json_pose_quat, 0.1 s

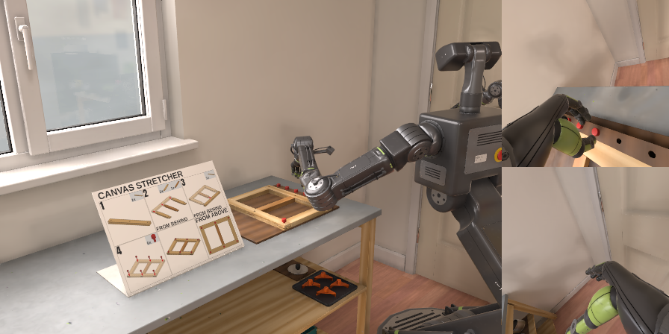R 419 -353 288, 35 71 -61, 80 -57 -21, 96, tips 15 -12 123, 21 106 124, 4 106 125, -13 107 122, -28 104 102. L 494 318 67, 0 0 -100, -88 48 0, 27, tips 15 -26 124, 24 -68 125, 6 -68 125, -10 -40 66, -22 -39 59. Base. Camera -1043 1278 712, 86 -41 -30, -43 -90 -2
{"right": {"position": [0.419, -0.353, 0.288], "rotation": [0.280, -0.817, -0.370, -0.340], "gripper": 0.096, "thumb": [0.015, -0.012, 0.123], "index": [0.021, 0.106, 0.124], "middle": [0.004, 0.106, 0.125], "ring": [-0.013, 0.107, 0.122], "little": [-0.028, 0.104, 0.102]}, "left": {"position": [0.494, 0.318, 0.067], "rotation": [0.001, -0.512, 0.859, 0.001], "gripper": 0.027, "thumb": [0.015, -0.026, 0.124], "index": [0.024, -0.068, 0.125], "middle": [0.006, -0.068, 0.125], "ring": [-0.010, -0.040, 0.066], "little": [-0.022, -0.039, 0.059]}, "base": [0.000, 0.000, 0.000]}

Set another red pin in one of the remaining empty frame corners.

{"left": {"position": [0.493, 0.318, 0.057], "ring": [-0.010, -0.041, 0.066], "little": [-0.021, -0.039, 0.059]}}
